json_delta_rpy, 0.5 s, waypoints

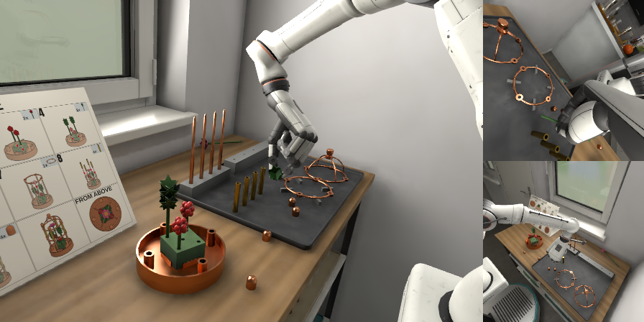R 516 -257 88, 15 27 -95, -98 -11 -18, 0, tips 21 55 176, 23 76 178, 9 64 89, -15 61 79, -31 60 72. Base. Camera 228 486 412, 44 -82 -36, -86 -50 11

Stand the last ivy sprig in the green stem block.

{"arm": {"position": {"x": -10.2, "y": 132.9, "z": 27.3}, "rotation": {"roll": 28.8, "pitch": 2.5, "yaw": -16.6}, "thumb": {"thumb_x": 1.7, "thumb_y": 11.7, "thumb_z": -4.0}, "index": {"index_x": 2.7, "index_y": -12.2, "index_z": -5.0}, "middle": {"middle_x": 0.0, "middle_y": 0.0, "middle_z": -0.2}, "ring": {"ring_x": -0.4, "ring_y": 0.5, "ring_z": -0.4}, "little": {"little_x": 0.7, "little_y": -0.1, "little_z": 0.0}}, "base": {"forward": 0.1, "left": -0.2, "turn_left": 0.0}}
